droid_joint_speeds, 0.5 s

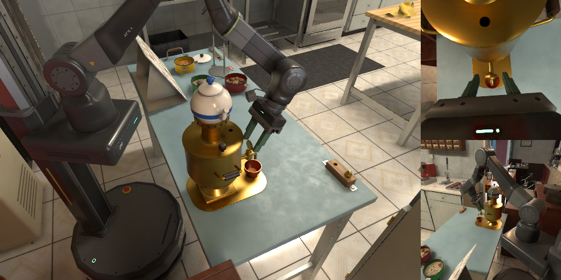R joints -9 62 69 -10 75 162, 582 -20 156, -38 -24 -89, -53 85 0, 52. Torso joints 531. Camera 567 -629 722, -14 72 -68, 99 15 -4

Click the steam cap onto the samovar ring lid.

[-0.10, 0.01, -0.16, -0.26, 0.09, -0.46, 0.53, 0.000]
